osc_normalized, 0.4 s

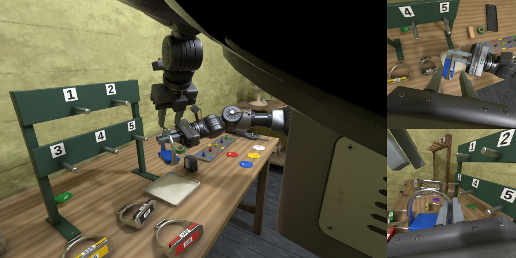R 602 -36 991, 27 96 -5, 92 -25 31, 9. L 530 -23 1072, 49 -16 -86, -28 -96 2, 40. Base. Camera 86 312 1229, 68 -66 -32, -70 -71 -2

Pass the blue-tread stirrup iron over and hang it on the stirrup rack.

[0.050, 0.140, 0.114, -0.020, 0.031, -0.160, 1.00, -0.273, 0.126, 0.472, -0.172, -0.056, -0.187, 0.13, 0.000, 0.000, 0.000]
